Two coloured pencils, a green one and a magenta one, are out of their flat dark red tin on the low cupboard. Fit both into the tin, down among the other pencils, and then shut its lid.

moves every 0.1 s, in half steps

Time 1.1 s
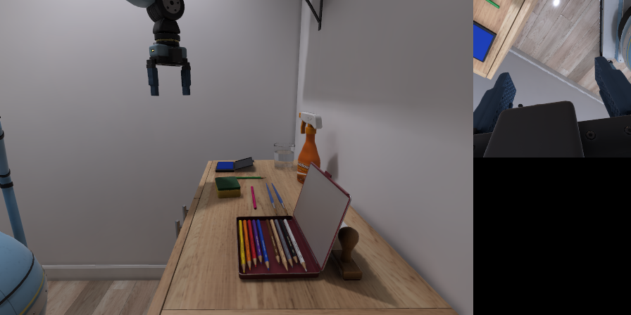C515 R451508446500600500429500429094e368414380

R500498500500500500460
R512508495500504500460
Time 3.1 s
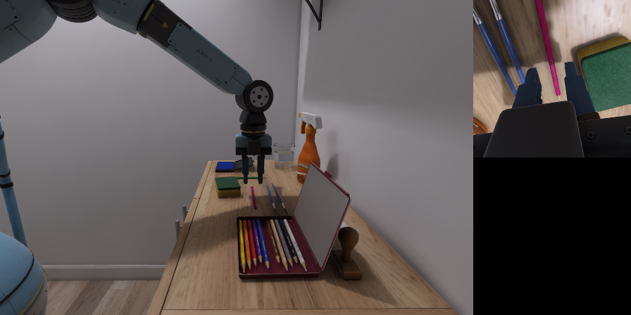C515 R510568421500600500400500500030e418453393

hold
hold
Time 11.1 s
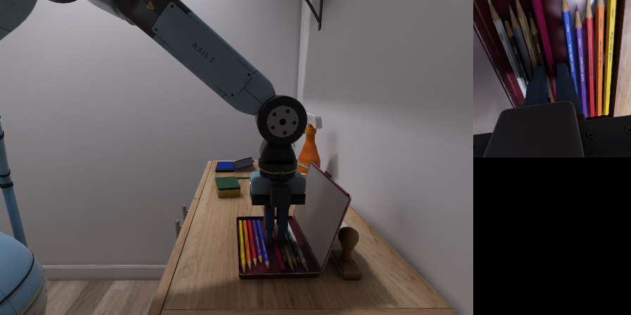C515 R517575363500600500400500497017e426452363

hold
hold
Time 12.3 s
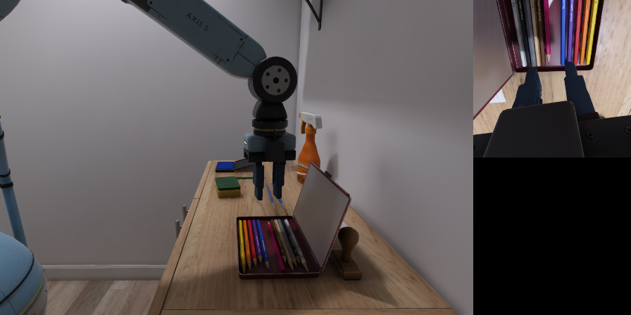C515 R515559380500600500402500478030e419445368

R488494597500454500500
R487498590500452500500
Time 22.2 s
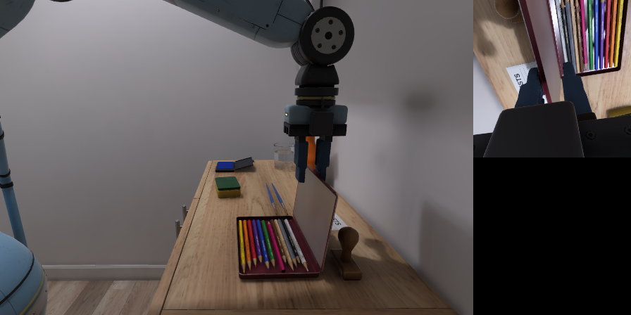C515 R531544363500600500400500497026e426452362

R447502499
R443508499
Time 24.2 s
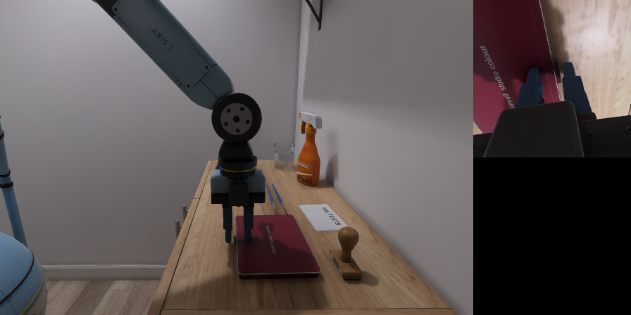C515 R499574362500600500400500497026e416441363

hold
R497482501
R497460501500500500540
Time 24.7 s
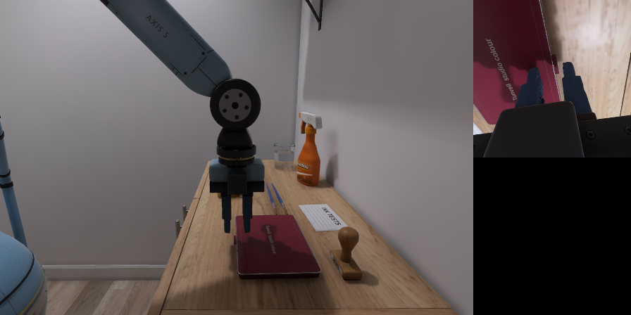C515 R498567362500600500400500497026e412437363

R474418501500500500540
R472424500500500500540
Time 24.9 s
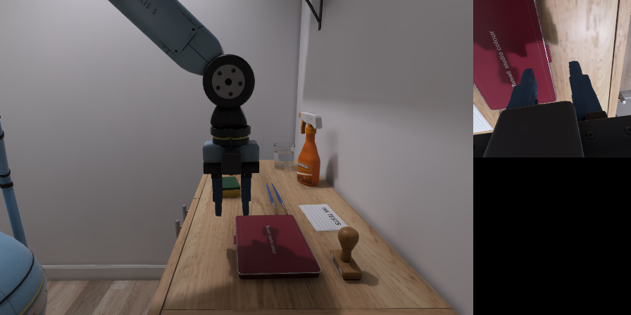C515 R496558362500600500400500497044e407432363

R475442499500500500540
R480460498500500500540
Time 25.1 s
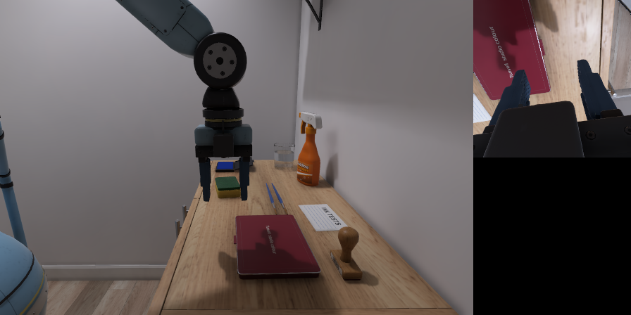C515 R493551362501600500400501497062e402428362

R489480498499500502533
hold
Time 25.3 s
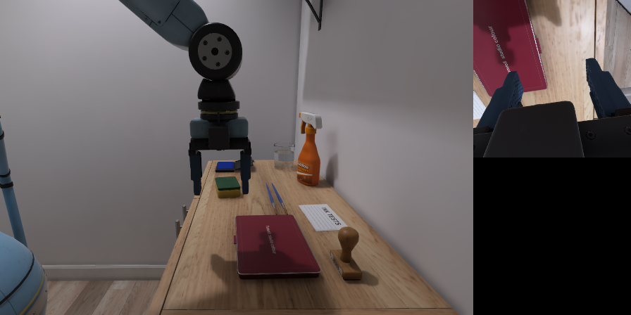C515 R491549362500600500400500497080e400427362

hold
hold
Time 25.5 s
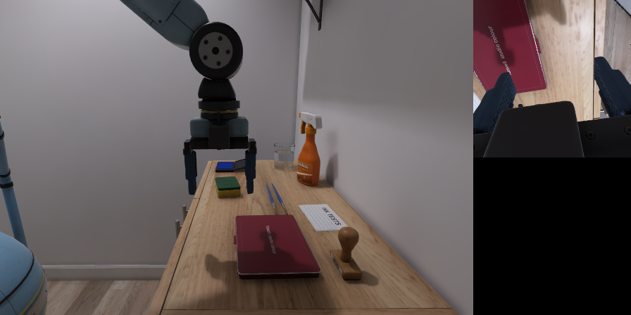C515 R492549362500600500400500497094e400427362

hold
hold
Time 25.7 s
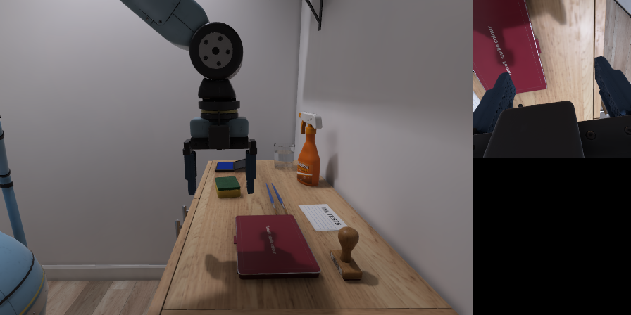C515 R492549362500600500400500497094e400427362

hold
hold
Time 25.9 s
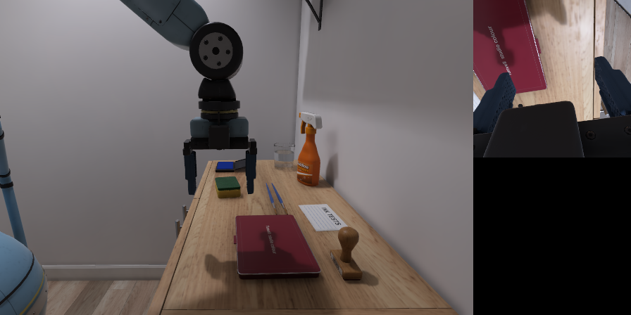C515 R492549362500600500400500497094e400427362

hold
hold
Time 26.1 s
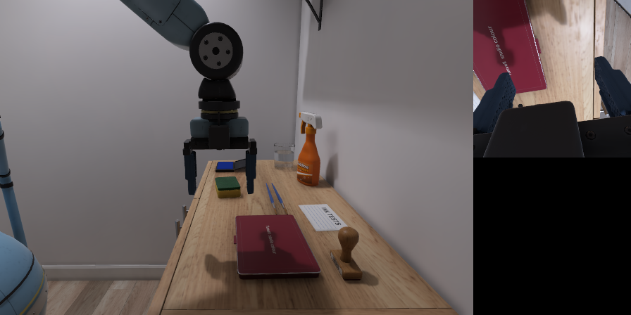C515 R492549362500600500400500497094e400427362

hold
hold
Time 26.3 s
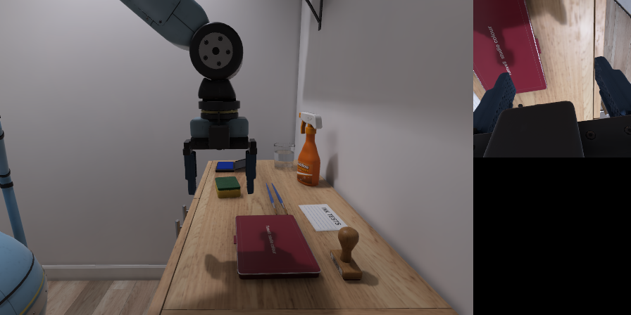C515 R492549362500600500400500497094e400427362

done
